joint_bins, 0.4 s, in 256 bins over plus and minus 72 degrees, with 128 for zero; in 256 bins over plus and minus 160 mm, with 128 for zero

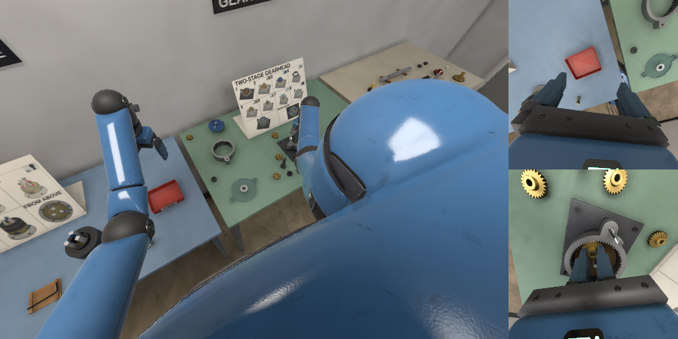R joints 50 37 51 0 -88 21, 446 -648 65, 0 0 -100, 95 32 0, 17. L joints -24 49 68 0 -115 162, 636 -35 285, 4 -2 -100, -67 -74 -1, 94. Torso joints 819. Base. Head -40 58. Camera 84 -45 851, 41 -34 -85, -64 -77 0

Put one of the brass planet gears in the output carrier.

128 128 125 128 131 130 24 128 128 127 128 128 128 255 128 128 128 128 128 128
